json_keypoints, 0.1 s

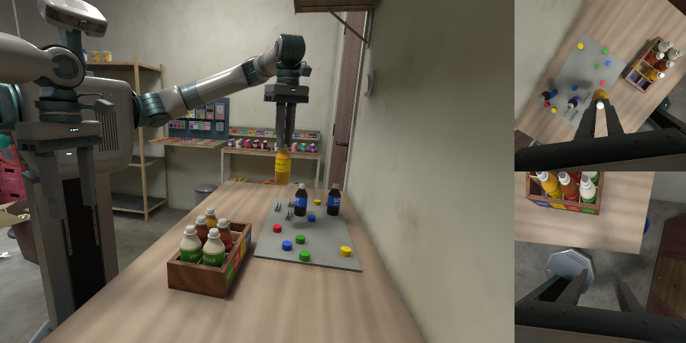R 410 -154 979, 0 0 -100, 40 -92 0, 60. L 605 331 1087, 0 1 -100, -36 -93 -1, 19. Base. Camera 978 -325 1180, -56 79 -24, 81 59 4
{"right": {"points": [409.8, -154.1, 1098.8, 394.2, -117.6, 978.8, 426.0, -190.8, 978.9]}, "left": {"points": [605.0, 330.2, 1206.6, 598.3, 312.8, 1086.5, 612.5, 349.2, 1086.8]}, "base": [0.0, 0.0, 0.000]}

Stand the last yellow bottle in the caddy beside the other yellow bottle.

{"right": {"points": [409.7, -154.3, 1098.7, 394.1, -117.6, 978.7, 425.9, -190.7, 978.8]}, "left": {"points": [599.1, 257.9, 1211.1, 595.8, 248.6, 1091.1, 603.1, 267.2, 1091.2]}, "base": [0.0, -0.1, 0.000]}
